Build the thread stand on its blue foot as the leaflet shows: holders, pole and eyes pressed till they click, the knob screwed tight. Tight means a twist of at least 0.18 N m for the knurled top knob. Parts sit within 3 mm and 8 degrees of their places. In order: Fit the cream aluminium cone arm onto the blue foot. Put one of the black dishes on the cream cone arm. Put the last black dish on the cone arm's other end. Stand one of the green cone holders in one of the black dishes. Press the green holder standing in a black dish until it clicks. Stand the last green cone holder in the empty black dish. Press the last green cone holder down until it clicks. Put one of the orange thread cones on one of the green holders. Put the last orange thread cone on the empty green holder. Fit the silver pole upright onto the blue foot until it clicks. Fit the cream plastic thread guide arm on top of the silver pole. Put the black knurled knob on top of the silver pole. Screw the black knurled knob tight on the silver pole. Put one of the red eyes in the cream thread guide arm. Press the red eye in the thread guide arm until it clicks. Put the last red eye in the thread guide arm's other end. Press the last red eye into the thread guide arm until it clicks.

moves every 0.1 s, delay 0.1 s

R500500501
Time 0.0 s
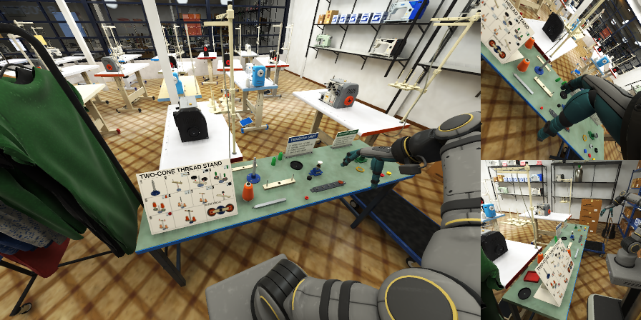C540 R586583335500600500464500593080t513490603i518589604m503590605e550556254

B503497500
B509490500
B518480500
B527470500
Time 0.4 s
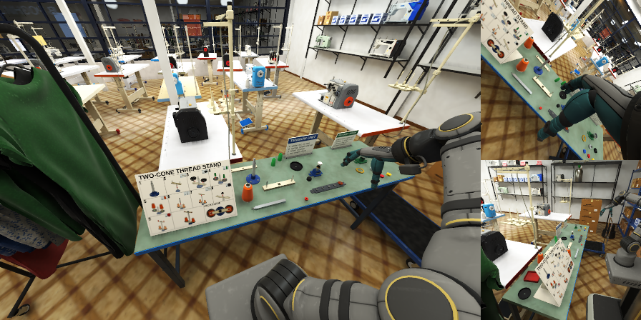C539 R586582335500600501464500593080t513490603i518589604m503590605e551556255

B535463500
B540457500
B542454500
B543453501
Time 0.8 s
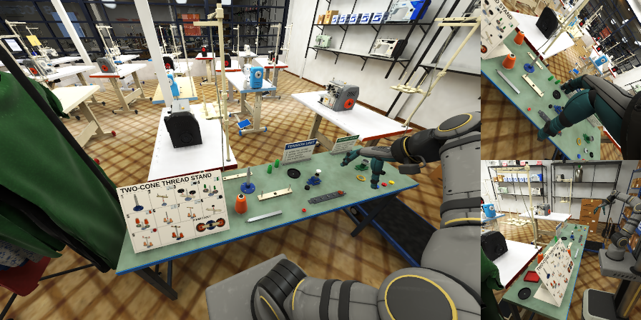C540 R586583335500600500464500593080t513490603i518589604m503590605e550556254

B541455501
B537460500
B531466500
R498499499 B524474500
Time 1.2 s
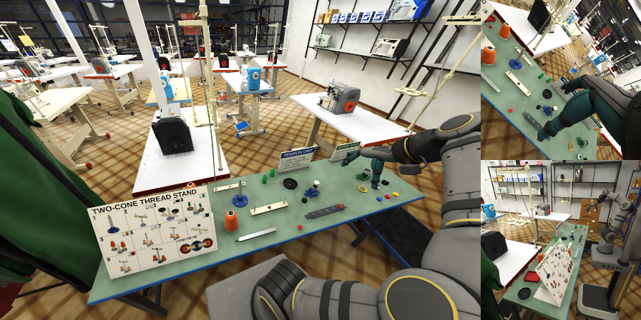C540 R586583335500600500464500593080t513490603i518589604m503590605e550557253

B515484500
hold
hold
hold
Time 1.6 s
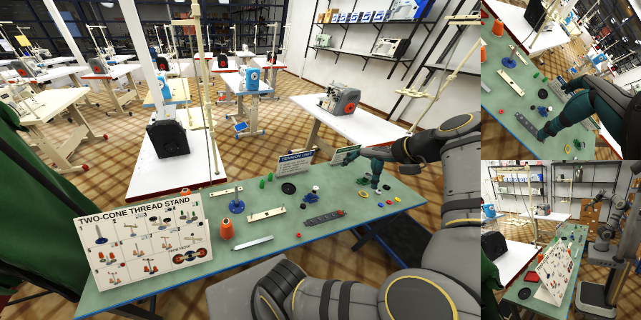C540 R586583335500600500464500593080t513490603i518589604m503590605e550556254

hold
hold
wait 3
R497498503500499499500
R491496508501498498500e492496503
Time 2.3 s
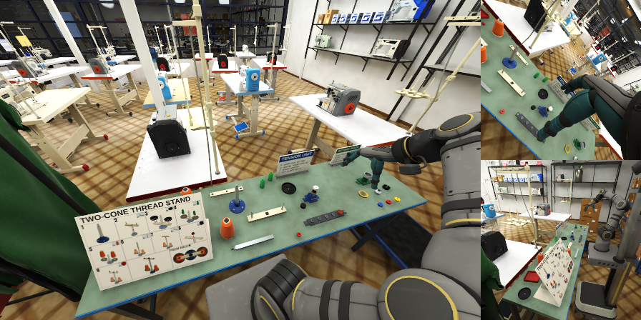C540 R586583335500600500464500593080t513490603i518589604m503590605e550556254

R481493516503496495500e484492506
R470493527504494493500e475488511
R460497537504492491500e467485518
R452508548503491491500e462484527
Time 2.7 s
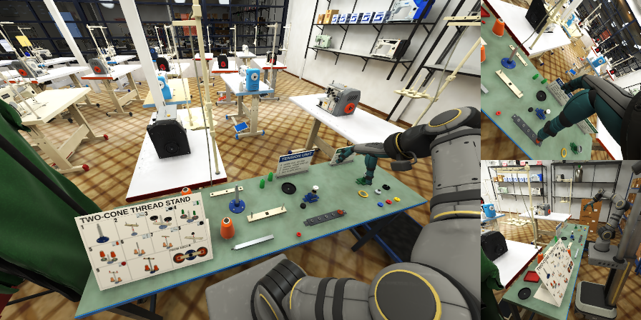C540 R580581340505600503460499592080t513490603i518589604m503590605e544553257

R447525557502490493500e461485537
R446548564499490496500e464488548
R450573564496492501500e471493557
R457596560494494506500e481499565
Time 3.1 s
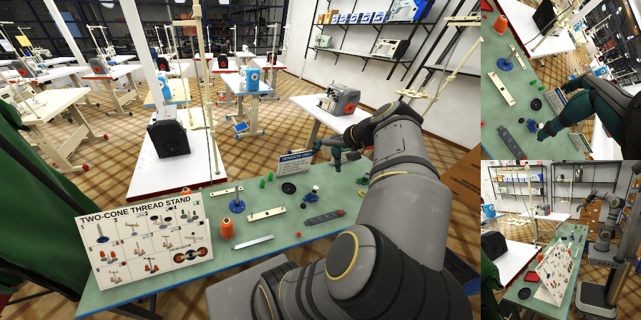C540 R565588357513599506451501587080t513490603i518589604m503590605e532549270

R463615549492498512500e494506568
R469627535491503517500e508513568
R472630520491507520500e521518563
R473624506491511523500e532523555
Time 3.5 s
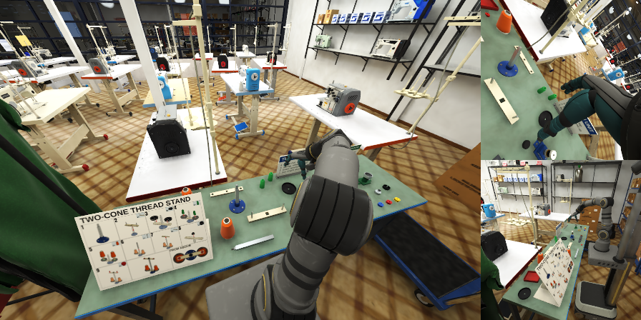C540 R553623372501600497448503586080t513490603i518589604m503590605e532552291

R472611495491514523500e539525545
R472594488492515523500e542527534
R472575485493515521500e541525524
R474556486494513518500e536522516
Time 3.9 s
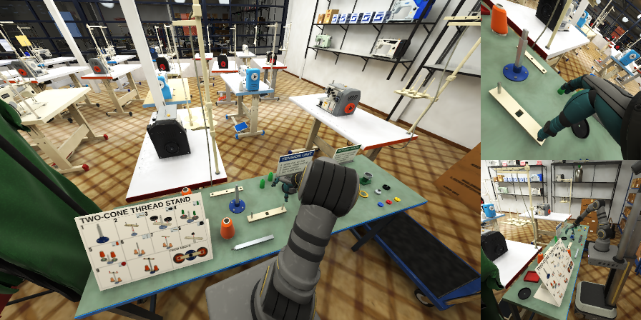C540 R543657371476596489460501592080t513490603i518589604m503590605e544560303

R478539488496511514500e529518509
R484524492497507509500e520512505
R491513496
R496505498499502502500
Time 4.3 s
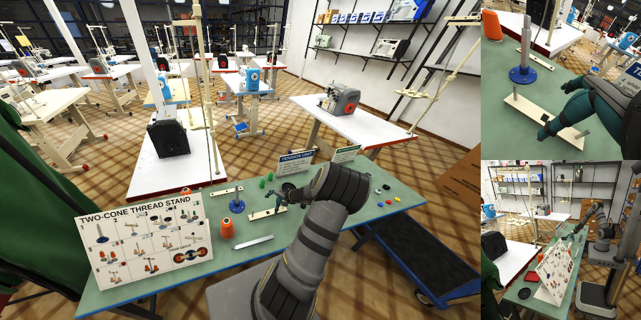C540 R536669367461591488471500596080t513490603i518589604m503590605e551564306

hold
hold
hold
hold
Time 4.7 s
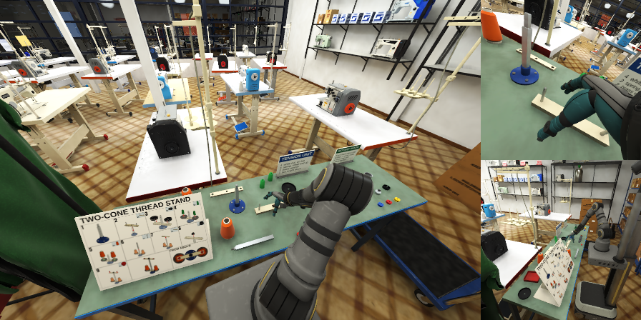C540 R536670367460591488472500596080t513490603i518589604m503590605e552564306

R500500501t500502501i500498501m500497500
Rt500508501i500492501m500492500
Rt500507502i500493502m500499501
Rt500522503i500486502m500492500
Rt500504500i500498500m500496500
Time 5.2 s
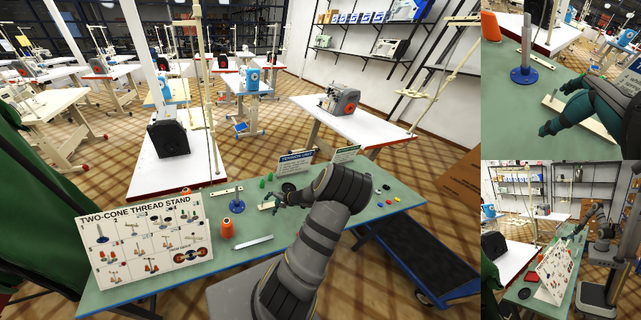C540 R536670367460591488472500596075t513496605i518582606m503586606e552564306

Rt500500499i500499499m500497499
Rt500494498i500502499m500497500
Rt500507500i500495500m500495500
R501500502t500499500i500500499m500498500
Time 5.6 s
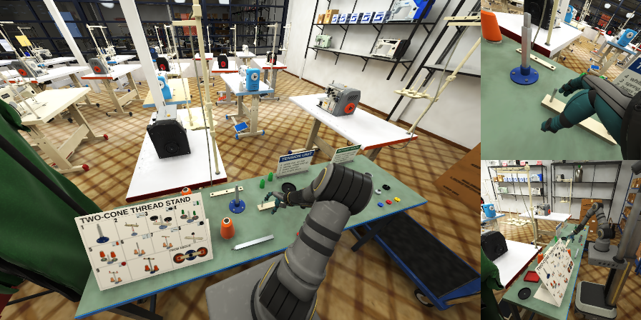C540 R536670367460591488472500596066t513500605i518579606m503580605e552564306

R509500511t500512500i500492500m500496500
R519500521t500496499i500503500m500501500
R529500531t500496499i500503500
R533500536
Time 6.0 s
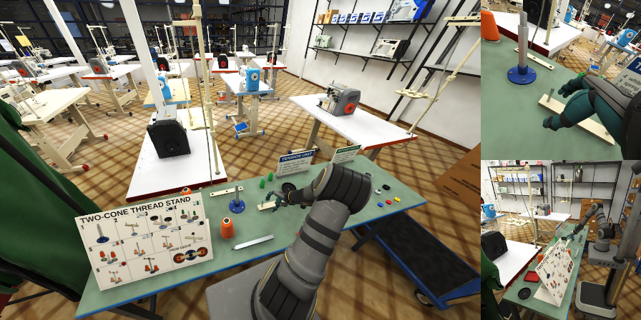C540 R539670370460591488472500596058t513506605i518575606m504577605e553567308

R532500534
R526500528
R517500518
R509500510
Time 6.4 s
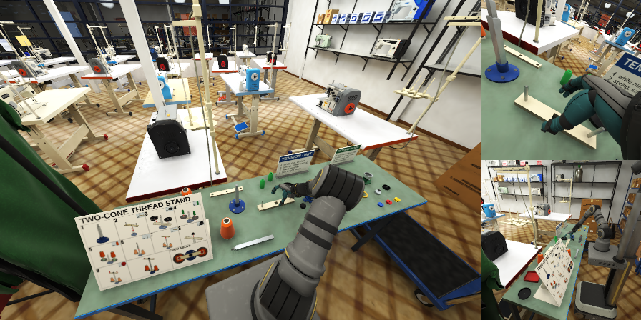C540 R548670380459591488471500596065t513501604i518578605m504578605e555573313

hold
hold
hold
hold
hold
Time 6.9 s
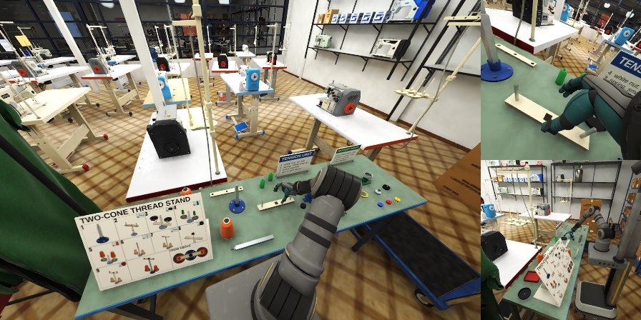C540 R550670382460591488472500596065t513501604i518579605m504578605e555573314

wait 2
R500511500t500505500i500496500m500495500
R500522500
R501533501t500505500i500496500m500495500
R501537501501501501500t500505500i500496500m500495500
R500534500t500505500i500496500m500495500
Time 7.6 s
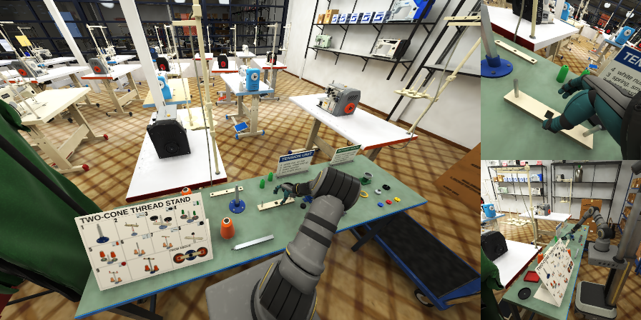C540 R550677382460591488472500596056t513505604i518574605m504573605e558578316

R500527500t500505500i500496500m500495500
R499517500500500500500t500505500i500495500m500495500
Rt500504500i500495500m500495500
R500504500t500504500i500495500m500495500
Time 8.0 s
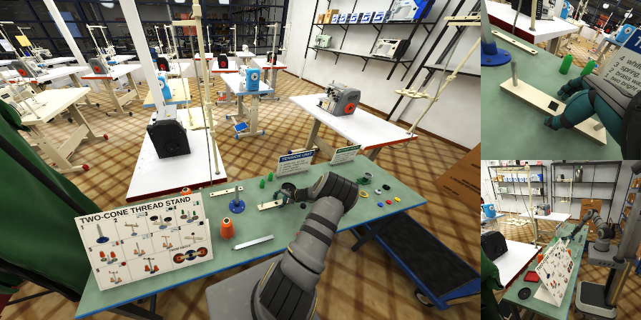C540 R550685382459590489472499596044t513511604i518569605m504567605e561583318

Rt500504500i500495500m500495500
Rt500504500i500495500m500495500
Rt500504500i500495500m500495500
Rt500504500i500494500m500495500
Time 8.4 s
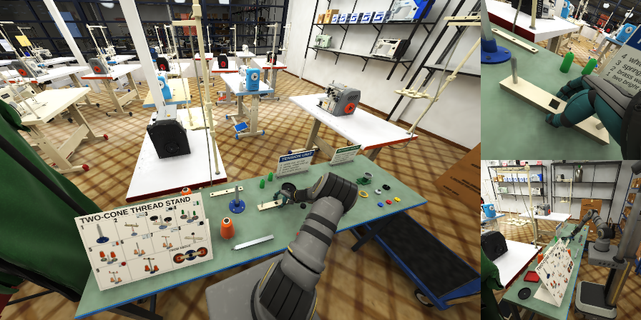C540 R550686382459590489472499596034t513515604i518563605m504561605e561584318

Rt500504500i500494500m500495500
Rt500504500i500494500m500499500
Ri500497499m500498499
Rt501512497i500494498m500496498
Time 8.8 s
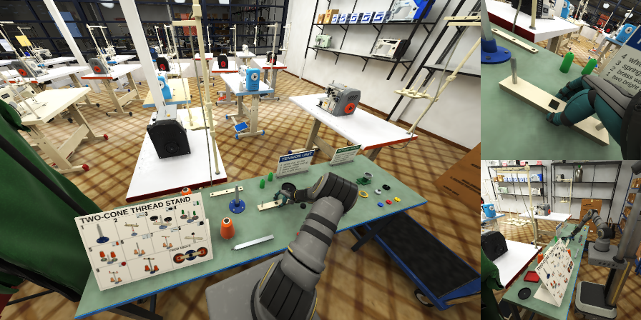C540 R550686382459590489472500596028t513517605i518558605m504559605e561584318

Rt501519495i500489497m500493498
Rt501515497i500491498m500495499
Rt501513497
hold
Rm500495498
hold
R500498500
R500491500
R500481500
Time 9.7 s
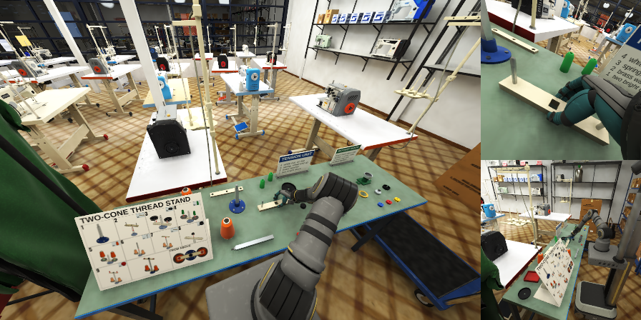C540 R550686382459590488472500596027t513518604i518558605m504558605e561583318

R502467498
R505455496
R509444493t501515497
R512438491t501517496i499490497
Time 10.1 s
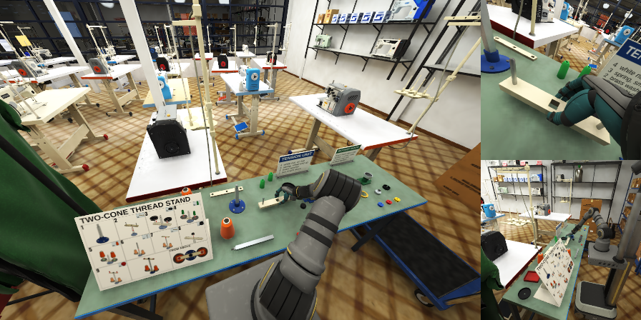C540 R551674381459591489472499596027t513518604i518558605m504558605e558575314

R513434490t502519495i499488497m500494498
R513432489t502520494i499488496m500493498
R513431489
R513432489
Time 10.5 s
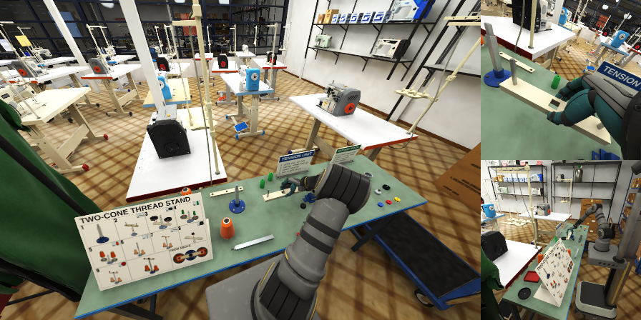C540 R555653378459591489472499596026t513519604i518558605m503558605e552565306

R512435489500500501500
R511441490
R510451492
R507462494
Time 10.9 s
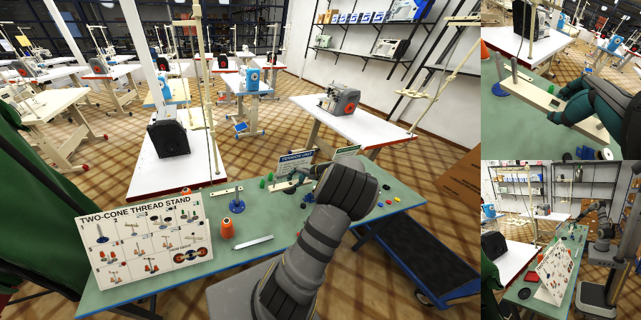C540 R559634375459590489472499596026t513519604i517558605m503558605e547558299

R504475496
hold
hold
hold
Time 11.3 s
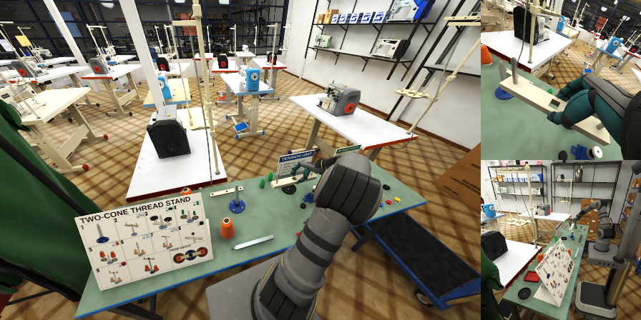C540 R560628373458590489472499596026t513519604i517558605m503558605e546557297

hold
hold
B501503500
B505511500
B511522500
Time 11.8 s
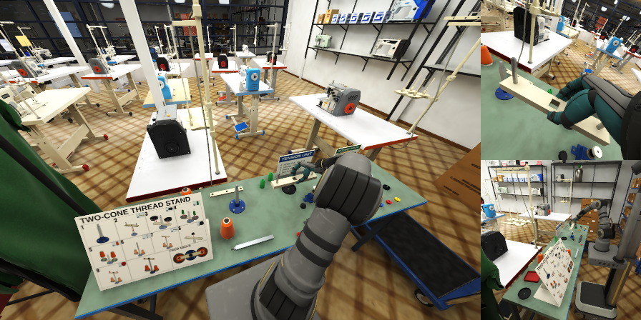C540 R560628373458590489472499596026t513519604i517558605m503558605e544557297

R497499501 B517533500
B522543499
B526550499
B528555499
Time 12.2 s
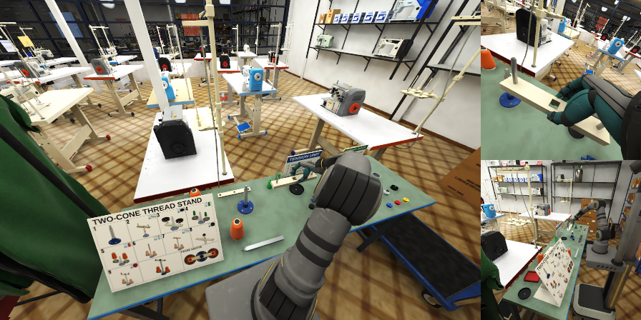C540 R560628373458590489472499596026t513519604i517558605m503558605e542557297

B529558500
B529558500
B527555500
B525550499
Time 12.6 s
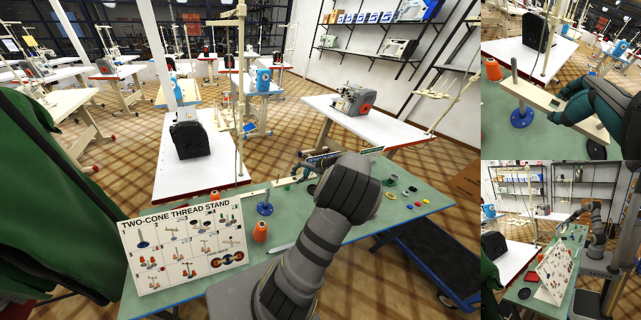C540 R560628373458590489472499596026t513519604i517558605m503558605e543557297

B521543499
B517533499
B511522500
B505510500
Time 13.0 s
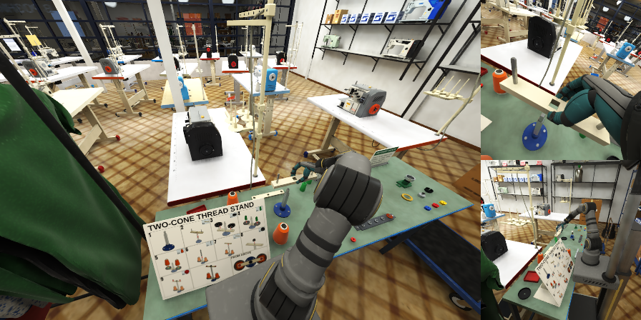C540 R561628373459590489472499596026t513519604i517558605m503558605e546557297

hold
hold
hold
hold
